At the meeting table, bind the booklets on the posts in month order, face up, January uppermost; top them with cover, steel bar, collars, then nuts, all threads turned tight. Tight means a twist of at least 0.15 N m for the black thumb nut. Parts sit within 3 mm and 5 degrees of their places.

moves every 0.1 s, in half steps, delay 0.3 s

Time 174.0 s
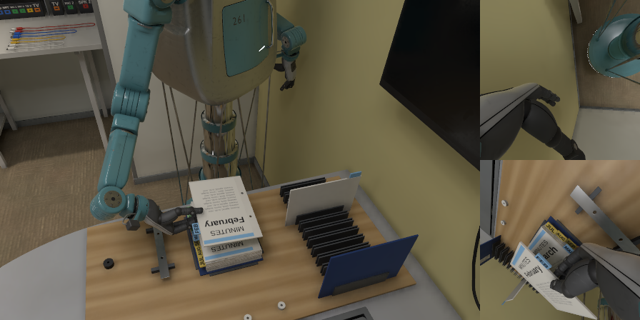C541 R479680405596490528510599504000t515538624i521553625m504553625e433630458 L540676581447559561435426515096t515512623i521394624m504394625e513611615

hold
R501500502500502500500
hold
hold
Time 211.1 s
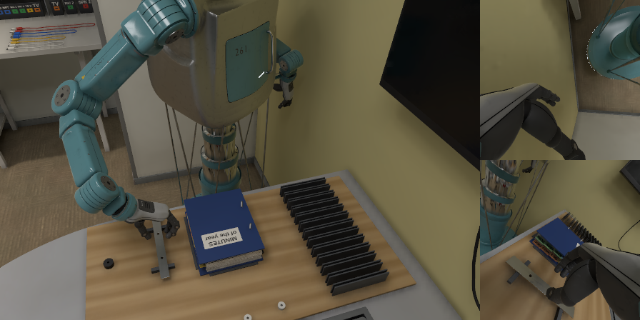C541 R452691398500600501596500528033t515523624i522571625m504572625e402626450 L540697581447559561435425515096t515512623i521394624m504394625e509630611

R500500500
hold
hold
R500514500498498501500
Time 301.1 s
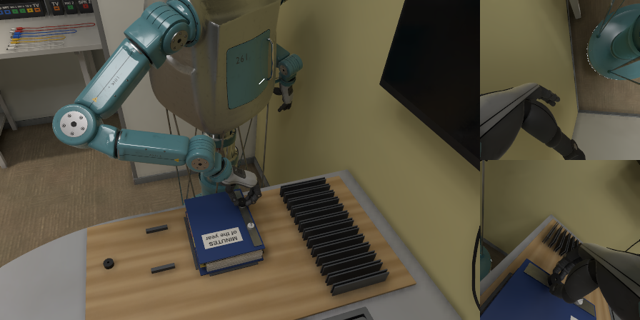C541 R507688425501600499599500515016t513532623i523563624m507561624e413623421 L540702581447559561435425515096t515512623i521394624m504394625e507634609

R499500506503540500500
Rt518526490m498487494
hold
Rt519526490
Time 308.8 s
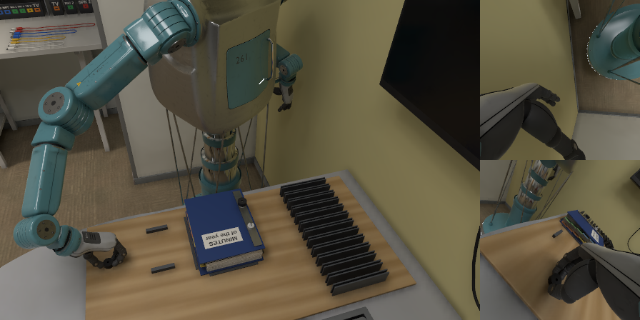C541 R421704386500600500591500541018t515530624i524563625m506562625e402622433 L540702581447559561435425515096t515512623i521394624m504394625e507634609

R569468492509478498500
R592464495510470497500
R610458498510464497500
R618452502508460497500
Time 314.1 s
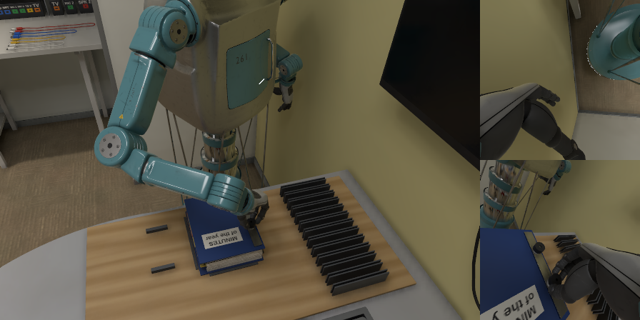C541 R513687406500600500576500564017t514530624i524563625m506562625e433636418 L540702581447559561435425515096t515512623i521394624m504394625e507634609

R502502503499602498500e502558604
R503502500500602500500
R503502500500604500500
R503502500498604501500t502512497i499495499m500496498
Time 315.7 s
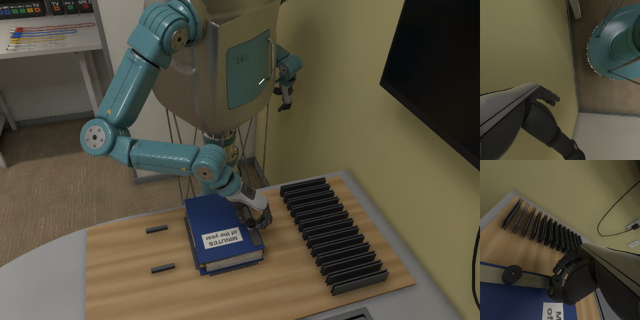C541 R513687406499600500599501490026t514525624i524566625m506566625e421638429 L540702581447559561435425515096t515512623i521394624m504394625e507634609

R502498499502384499500i500501500
R503500500502384499500
R501500502500384500500
R500500500498386501500t500502500i500499500m500497500
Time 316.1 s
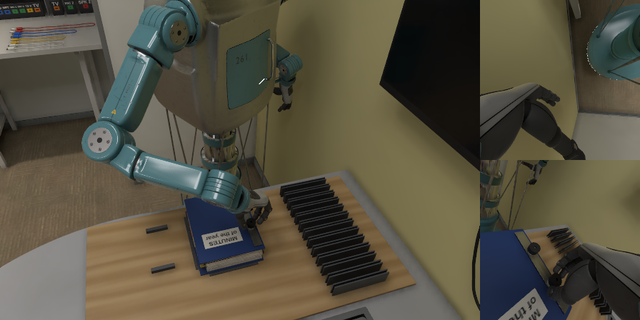C541 R513687406500600500575501566026t515526624i524567625m506568625e432632414 L540702581447559561435425515096t515512623i521394624m504394625e507634609

R502498499498392501500t500504500i500497500m500495500e585474472
R502498499498412501500m500495500e566468474
R500500500498480501500t500504500i500497500
R498502501500552500500t500501500i499500500m500498499
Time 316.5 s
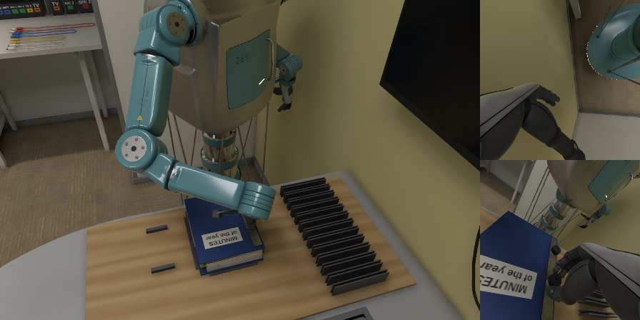C541 R513687406501600500512500599027t515526624i524568625m507568625e452632408 L540702581447559561435425515096t515512623i521394624m504394625e507634609

R497502500500596500500t500507498i499498499m499496498
R499500498500612500500t502513496i499495499m499494497
R500500500500616500500t502514496i499494499m499493498
R500500500502616499500t503513496i499493498e397480517
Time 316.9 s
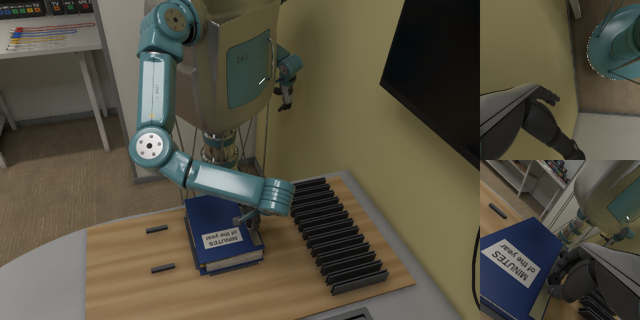C541 R513687406500600500475500597021t515529624i524565625m507564626e456628405 L541702581447559561435425515096t515512623i521394624m504394625e507634609

R500500500502614499500t503513496m500494498
R500500500500614500500t503514496
R500500503500612500500e426488535
R502500506500610497500e443538567
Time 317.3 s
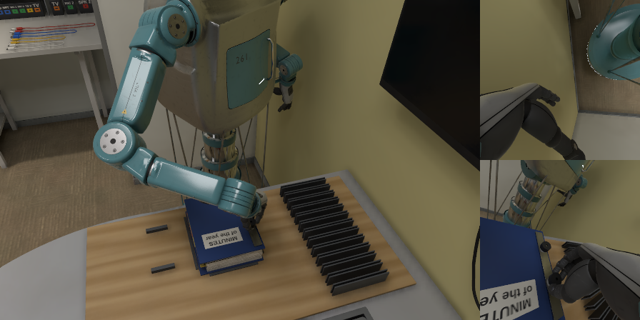C541 R513687405500600499560501580017t514531624i523564625m506562625e436626408 L540702581447559561435425515096t515512623i521394624m504394625e507634609

R504500505499608498500e464576594
R502500503499610498500
R503498500499614498500e520604624
R503498500499616498500t503512497i500495499m500496499
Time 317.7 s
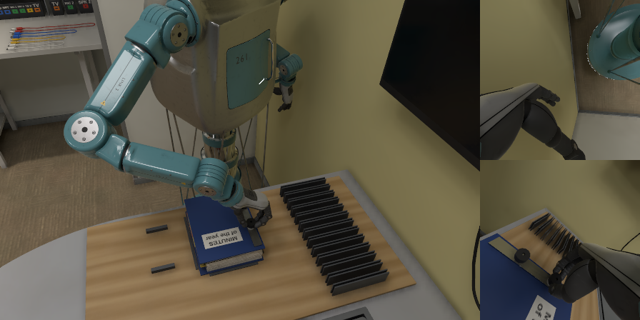C541 R513687406499600500599501512017t514530624i523564624m506561624e421626416 L540702581447559561435425515096t515512623i521394624m504394625e507634609

R503498500498612501500t501505499i500498500m500498500
R503498500498602501500t500499500i500501500m500501500
R503498500498568501500
Rt501499500i500502500m500502500
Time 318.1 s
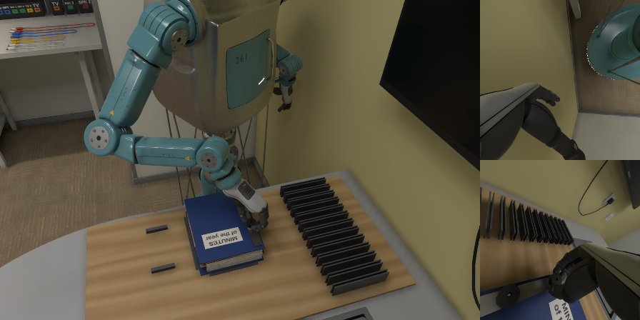C541 R513687406500600501584500445017t513530624i523563624m506561625e424646440 L540701581447559561435425515096t515512623i521394624m504394625e507634609

R501500502500506500500t501499500i500502500
Ri500501500
R501500502500498500500t502500500i500499500
R502502499498468501500
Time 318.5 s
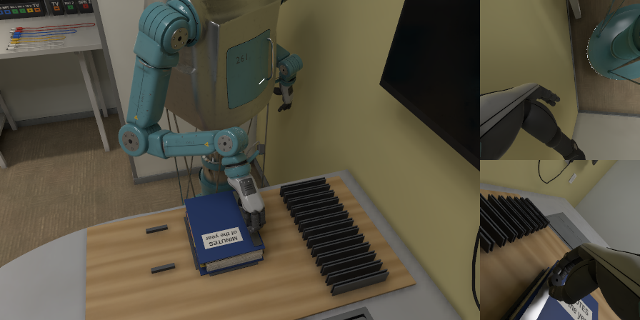C541 R513687406500600500538500408021t512528624i524564625m506563625e436655454 L540702581447559561435425515096t515512623i521394624m504394625e507634609

R499502498498430501500
R499500498500404500500m500500499
R500500500503390500500t500500499
R501500502503384500500
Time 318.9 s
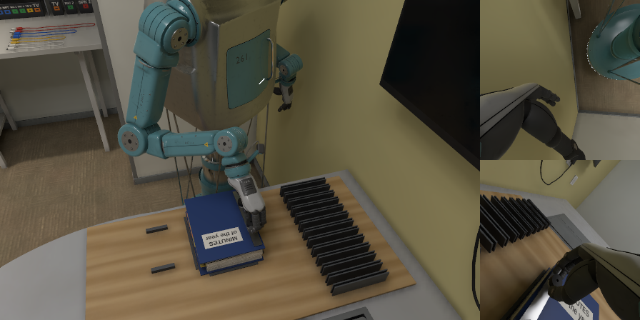C541 R513687406500600500545500411022t514527624i524565625m506564625e434654452 L541702581447559561435425515096t515512623i521394624m504394625e507634609

R500500500502384499500t499500500
R499498498502388499500t499501500e509398384
R496498495502392499500e536422406
R498498494502390499500
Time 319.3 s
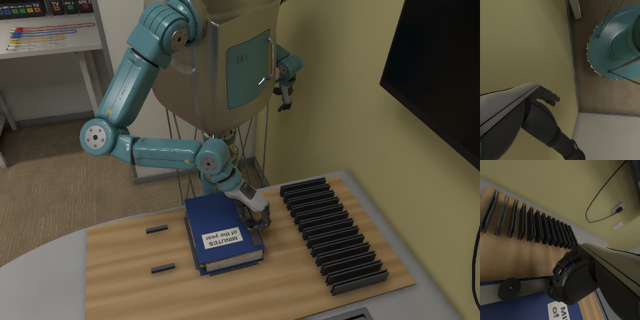C541 R513687406499600500594501466023t514526624i524564625m506564624e420637429 L540702581447559561435425515096t515512623i521394624m504394625e507634609

R499498496502386499500t499501500
R503498500502384499500m500501500
R502498499502384499500
R500498500502386499500
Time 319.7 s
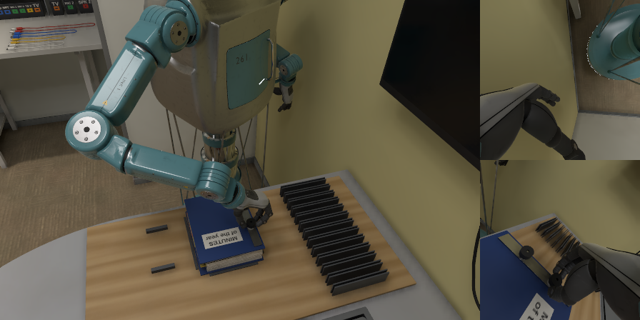C541 R513687406499600499594501534023t514526624i524564625m506564624e426622410 L540702581447559561435425515096t515512623i521394624m504394625e507634609

R500500500500386500500t502500501i500501501m500501501
R500500500498390501500t502504501i500502501m500497501
R502500499498398501500t502502500i500501500m500500501e580486486
R502500499498458501500t501506499i500496499m500498499
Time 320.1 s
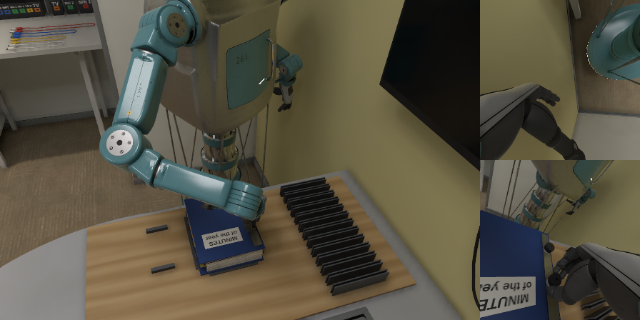C541 R513687405501600500538500593023t513527624i524565625m506565624e445627406 L540702581447559561435425515096t515512623i521394624m504394625e507634609

R500502500498534501500t501511497i499493499m500496498e475488494
R497502500498588501500t501515495i499491498m500493497
R497500500500608500500
R498502501500614500500t503515496i499492498m500494498
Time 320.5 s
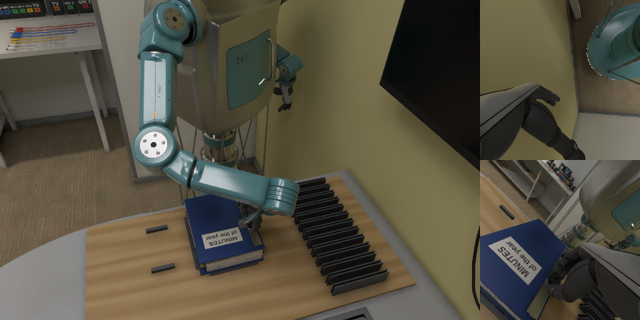C541 R513687406500600500467500595021t515529624i524566625m506564625e460626404 L541702581447558561435425515096t515512623i521394624m504394625e507634609

R498500501500616500500
R498500501500618500500
R498502501500616500500e409470520
R498502501499610498500e426478525
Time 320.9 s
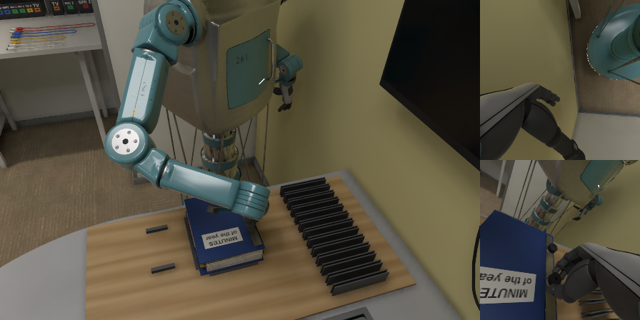C541 R513687405500600499536501593017t514531624i524564625m506562624e443625405 L540702581447559561435425515096t515512623i521394624m504394625e507634609

R501502504500602497500e439506539
R502502506500598497500e454552568
R502502506500602497500e469588594
R502502503499610498500t505515495i499494498m500496499
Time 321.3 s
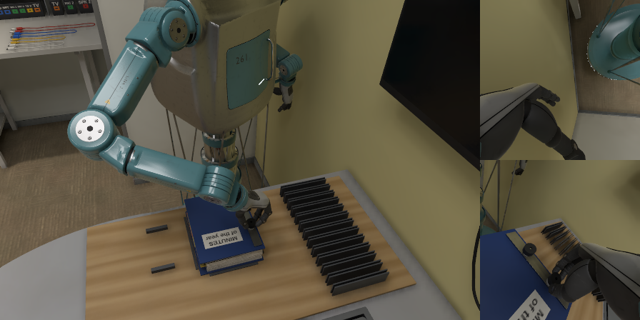C541 R513687405498600499593502537017t514531624i524564625m506562624e425619409 L540702581447559561435425515096t515512623i521394624m504394625e507634609

R502500503499616498500
R501500502499616498500t504510497i499497499m500498499
R503500500499610498500t501503500i500499500m500499500
R504500502499580498500t500499500i500501500m500501500
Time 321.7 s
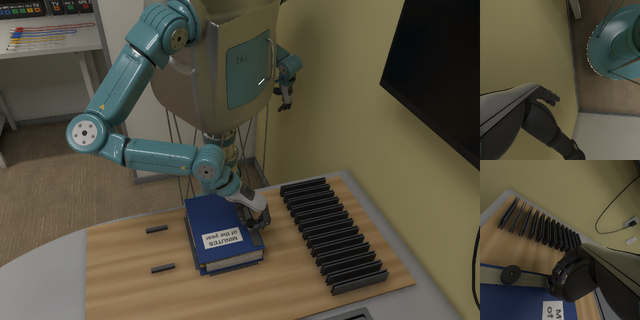C541 R513687405499600500597501476017t513530624i524562625m506562624e419634425 L540702581447559561435425515096t515512623i521394624m504394625e507634609

R504500502499506498500t500499500i500502500m500502500
R503502500500438500500t501499500i500503500m500502500
R499500498500400500500t501499500i500503500m500502499
R499500498500390500500t500498500i500503500m500502500
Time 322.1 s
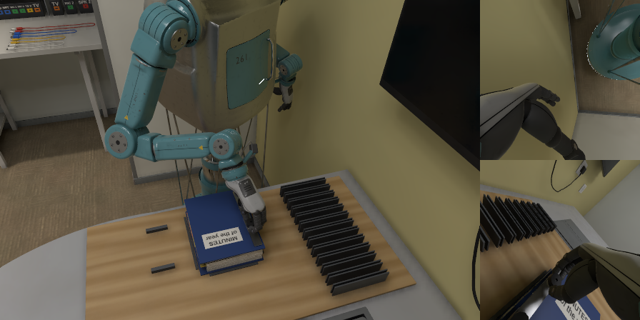C541 R513687406500600500548500412020t512528624i524563625m506563625e431652447 L540702581447559561435425515096t515512623i521394624m504394625e507634609

R500498500502390499500m500501500
R500498500502394499500t501499500m500501500
R499498498500400497500m500501500e521404403
R498498494500404497500t502500500m500502501e536436429
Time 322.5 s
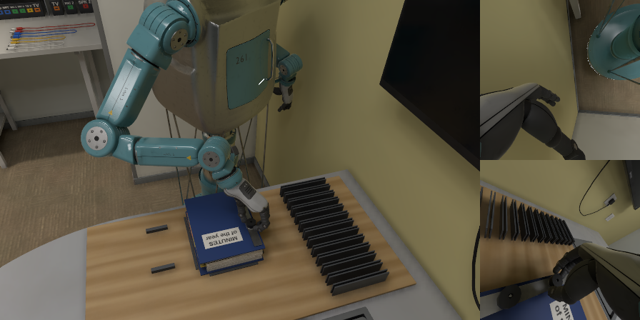C541 R513688406499600500589501454025t513526624i524566625m506565624e420638430 L540701581447559561435425515096t515512623i521394624m504394625e507634609

R498498491500402500500
R500498497502392499500
R502498503503386498500
R502498503502384499500
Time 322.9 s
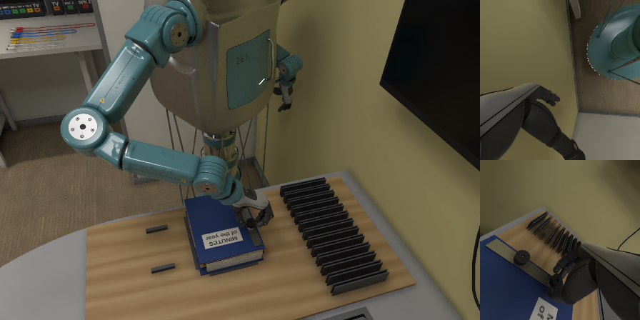C541 R513688406499600499597501526027t514525624i524568625m506567625e423619410 L540702581447559561435425515096t515512623i521394624m504394625e507634609

R503498500500384500500
R503500500500384500500t500501500m500499500
R500500500498390501500t500505500i500496500m500495500
R500500500498396501500
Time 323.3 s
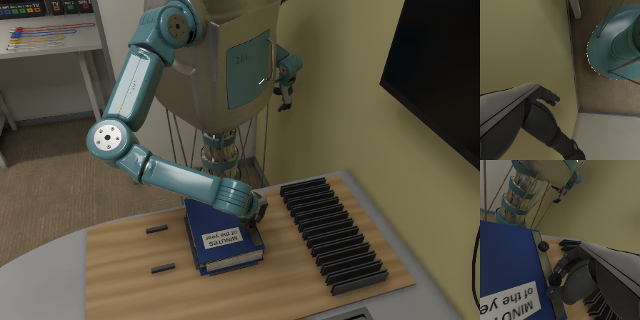C541 R513687406501600500550500587027t515525624i524568625m506568625e439625406 L540702581447559561435425515096t515512623i521394624m504394625e507634609

R500500500498450501500t500505500i500496500m500496500
R500500500500526503500t500501499i500500499m500499499
R499500498498584501500t501507498i499497499m500497498
R499502498498606501500t501510497i499496499m500496498e412492504
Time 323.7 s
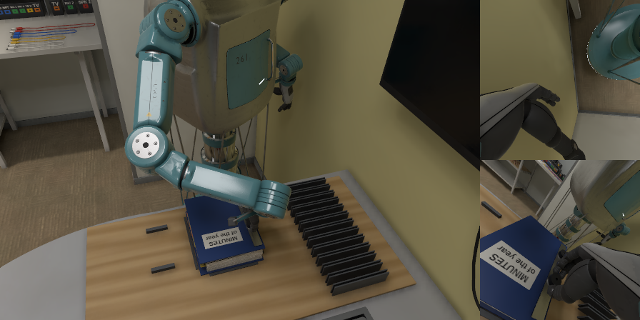C541 R513687406501600501473500596021t515529624i524566625m506564626e458627404 L540702581447559561435425515096t515512623i521394624m504394625e507634609

R500500500500614500500t502511497i499495499
R498500501500616500500t502511497i499494498m500495498
R498500501500616500500t503513496i499494498m500495498
R498502501500616500500
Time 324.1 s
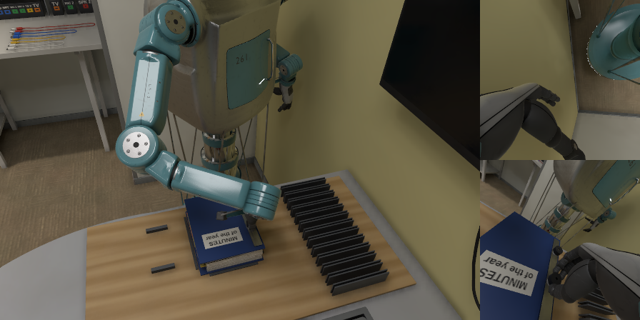C541 R513687405500600500514501599018t514531624i524565625m506563625e449626405 L540702581447559561435425515096t515512623i521394624m504394625e507634609

R498500501499612498500t503513496i499493498m500494498e423466519
R501500504500604497500e438500538
R504500505500600497500e453554569
R504500505500604497500e471590596
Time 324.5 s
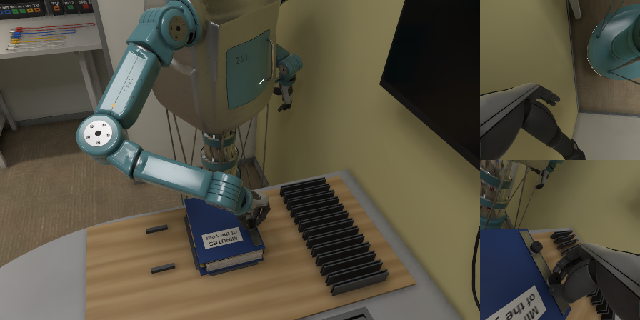C541 R513687405499600499583502556017t514531623i524564625m506562624e429621408 L540702581447559561435425515096t515512623i521394624m504394625e507634609

R502500503499610498500
R501500502499614498500t505515496i499495499
R503500500499614498500t503510498i500497500m500497499
R503500500498610501500t501502500i500499500m500499500
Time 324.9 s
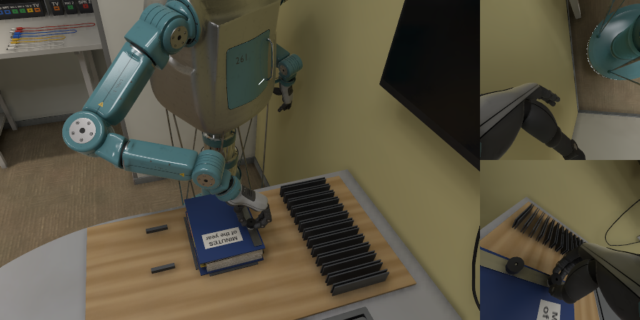C541 R513687406499600500599501485017t513530624i523563624m507561624e419629420 L540702581447559561435425515096t515512623i521394624m504394625e507634609

R504498502498592501500t500499500i500501500m500501500
R504500502498554501500t500499500i500502500m500502500
R501500502t501499500i500503500m500502500
Ri500501500
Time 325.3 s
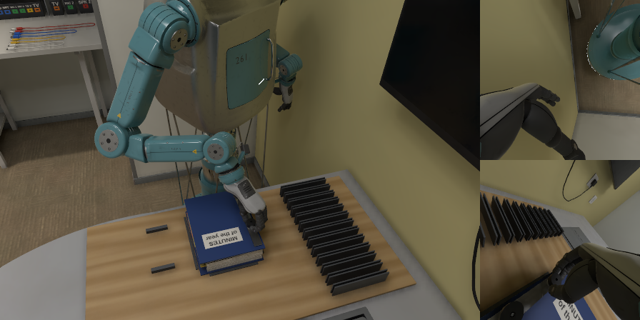C541 R513687406500600501558500419018t513529624i524563625m507562624e428650444 L540702581447559561435425515096t515512623i521394624m504394625e507634609

hold
R503500500500488500500
R502500499500454500500t502500499
R499500498500418500500
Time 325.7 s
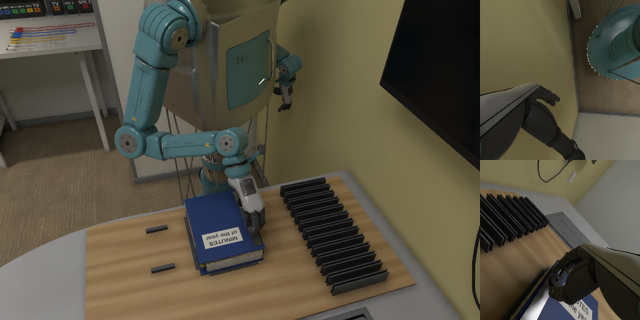C541 R513687406500600500538500407022t512527624i524565625m507564625e435654450 L540702581447559561435425515096t515512623i521394624m504394625e507634609

R499500498500396500500
R500500500502388499500
R501500502502388499500
R500498500502392499500t499500500
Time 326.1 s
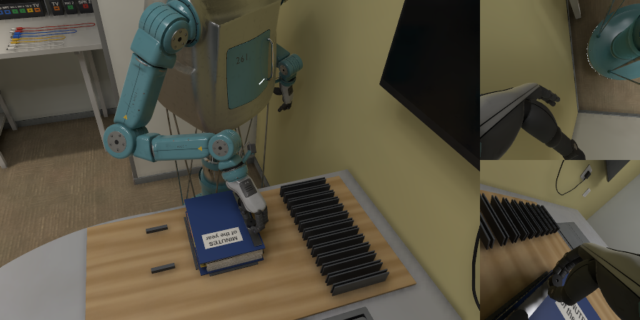C541 R513687406499600500564500423023t514527623i524565625m507564625e427649442 L540702581447559561435425515096t515512623i521394624m504394625e507634609

R499498496502398499500e523400399
R498498494502402499500t498501500e539436427
R497498492502400499500
R500498497502392499500
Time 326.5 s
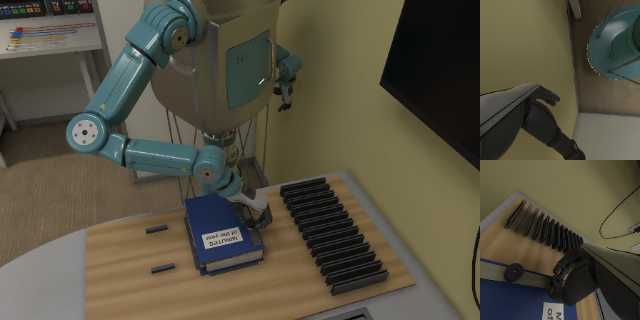C541 R513688406499600499599501483023t514526623i524565625m507564625e420627418 L540702581447559561435425515096t515512623i521394624m504394625e507634609

R503498500502386499500
R501500502502384499500i500498499
R500500500500384500500t501500500
R500500500500384500500t503499501i500501500
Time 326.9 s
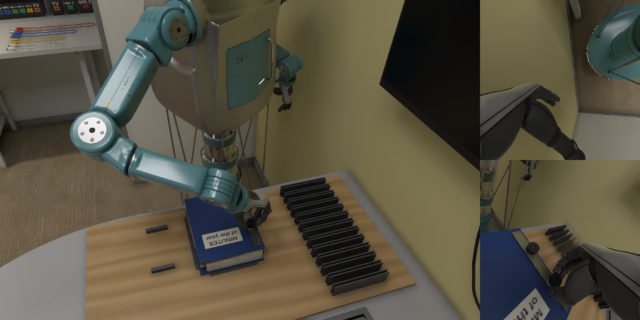C541 R513688405499600499579501561023t513527623i524566625m507564625e430622408 L540702581447559561435425515096t515512623i521394624m504394625e507634609

R500498500498390501500t503502501i500503501m500498500
R500500500498400501500t502503501i500503501e578492490
R499500498498458501500t500504501m500501501e533482487
R499500498498534501500t500503500i500499500m500499500
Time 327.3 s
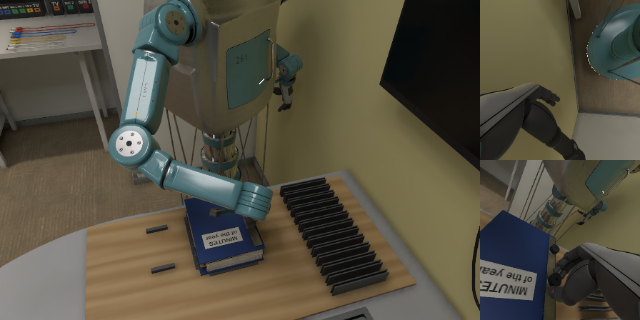C541 R513687406501600500508499600023t514527623i524565624m507564625e450627405 L540702581447559561435425515096t515512623i521394624m504394625e507634609

R497502500500588500500t500508497i499495499m499496498
R497502500500608500500t502513495i499493498m499492496
R500500500500616500500t502513496m499492497
R500500500500618500500t503513497i499494499
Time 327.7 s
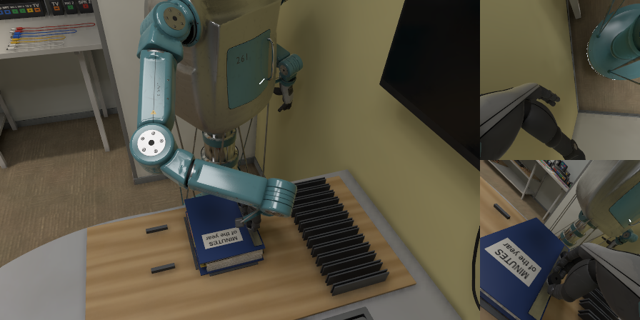C541 R513687406500600500478500598022t515529625i524568625m507565626e457625403 L541702581447558561435425515096t515512623i521394624m504394625e507634609

R498498501502616499500i499494499
R498500501500612500500t503513496
R500500500500608500500
R500500503500600497500e442494530
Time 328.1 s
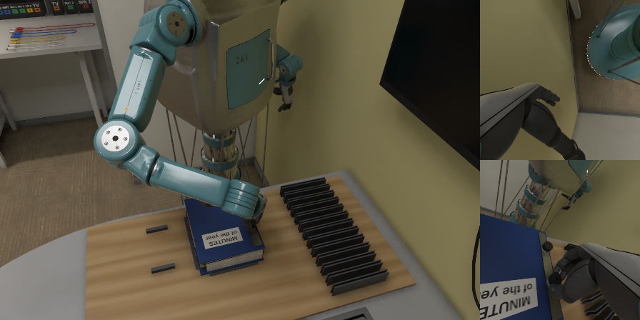C541 R513688405499600499555501584017t514531624i524565625m506562624e438623405 L540702581447559561435425515096t515512623i521394624m504394625e507634609

R504500505500594497500e451544558
R504500505500598497500e466588590
R502500503499608498500
R501498502499614498500e513618621
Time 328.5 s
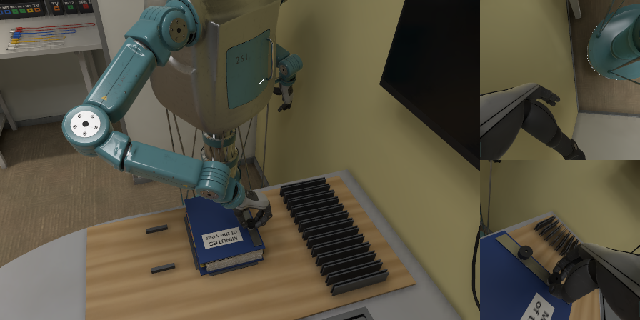C541 R513688405499600500597501523017t515531624i524565625m506561624e423617409 L540702581447559561435425515096t515512623i521394624m504394625e507634609

R503498500499616498500t503511497i500497499m500497499
R503498500499610498500t501504500i500499500m500499500
R503498500497590500500t500499500i500501500m500501500
R503498500498522501500i500501500m500501500
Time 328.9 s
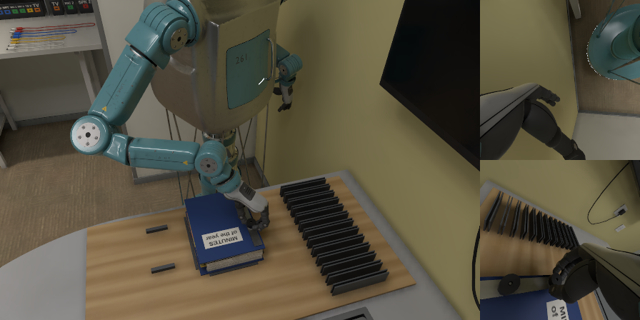C541 R513688406499600500587501451017t513530624i523563625m505561624e420637429 L540702581447559561435425515096t515512623i521394624m504394625e507634609

R503500500500448500500t501499500i500502500m500502500
R499500498500404500500t501499500
R498500501500390500500
R501500502502390499500t500500499
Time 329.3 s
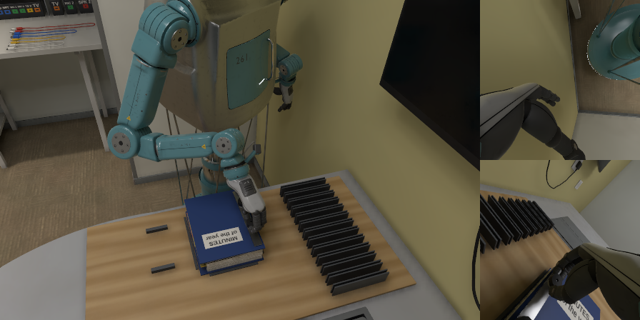C541 R513687406500600500549500413021t512528624i524564625m505563625e431651445 L541702581447559561435425515096t515512623i521394624m504394625e507634609

R500500500502394499500
R499498498502398499500e520398399
R499498496502402499500m500500499e538426422
R498498491502404499500
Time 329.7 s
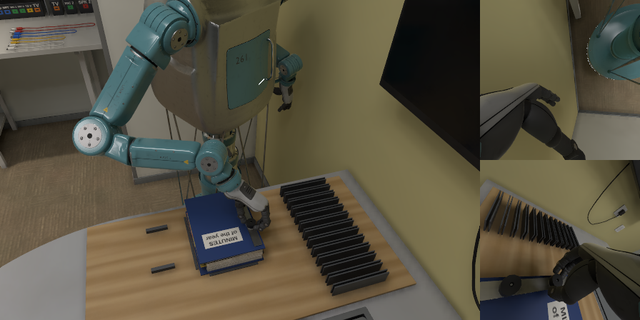C541 R513688406499600500595501469023t513527624i524566625m505564625e419633424 L540702581447559561435425515096t515512623i521394624m504394625e507634609

R500498497502398499500
R501498502502390499500m500502501
R501498502502386499500
R501498502502386499500
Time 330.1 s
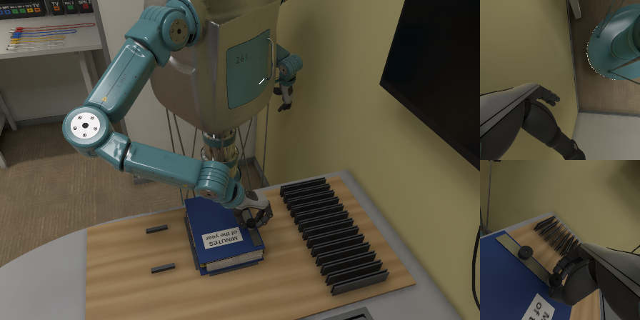C541 R513688405499600499592501539023t514527623i524566625m505564624e426618408 L540702581447559561435425515096t515512623i521394624m504394625e507634609

R503498500500386500500t500500501m500501500
R502500499498388501500t502502501i500497500m501497500
R500500500498394501500t502503501i500496500
R500500500498428501500t501504500
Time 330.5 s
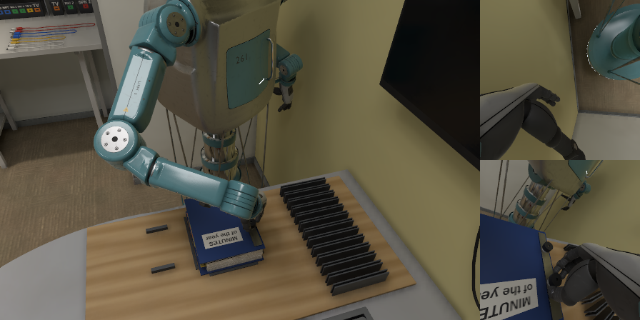C541 R513688406501600500536499593024t514527623i524566625m505566625e443625405 L540702581447559561435425515096t515512623i521394624m504394625e507634609

R499500498498502501500i500499500m500500499
R499502498498570501500t500509498i499497499m500498499
R499502498498604501500t501514496i499494498m500495498e416494502
R499500498500612500500t503514496i499494498m500494498
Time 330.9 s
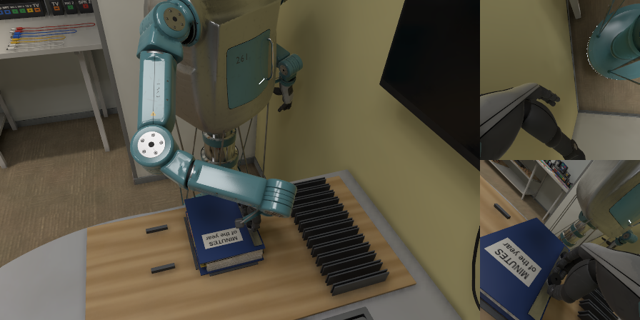C541 R513687406501600501471499596021t515528624i524564625m506564625e460626404 L540702581447559561435425515096t515512623i521394624m504394625e507634609

R498500501500616500500t503514496i499492498m500493498
R498500501500616500500
R498500501500614500500
R498502501499610498500t503514496
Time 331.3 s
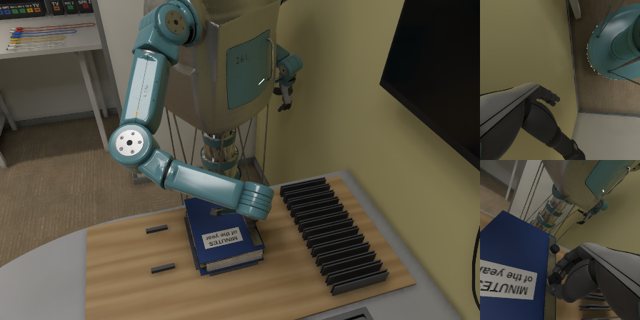C541 R513687405500600499518501598018t514531624i524564625m506563624e446625405 L540702581447559561435425515096t515512623i521394624m504394625e507634609

R500502503500604497500e436482525
R501500504500598497500e449526549
R502500506502600499500e462570578
R502502503500606497500e480596601
